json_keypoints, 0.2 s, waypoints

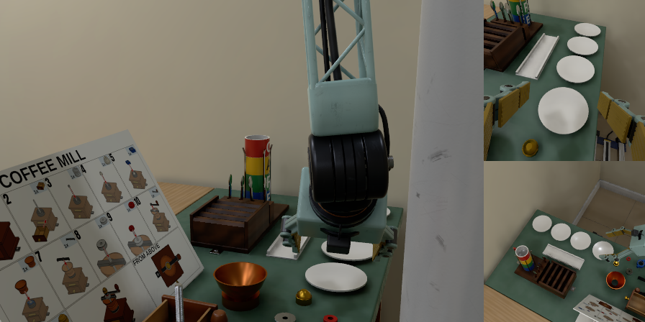R 677 197 76, 77 -5 -63, -10 -99 -5, 126. Base. Camera -204 278 454, 96 9 -25, 9 -100 -1
{"arm": {"points": [584.1, 202.8, 152.3, 683.7, 270.1, 79.4, 669.5, 124.5, 72.7]}, "base": [0.0, 0.0, 0.000]}

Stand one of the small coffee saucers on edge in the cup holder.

{"arm": {"points": [580.5, 209.1, 140.3, 681.4, 269.9, 63.5, 661.8, 124.7, 62.6]}, "base": [0.1, 0.0, 0.000]}
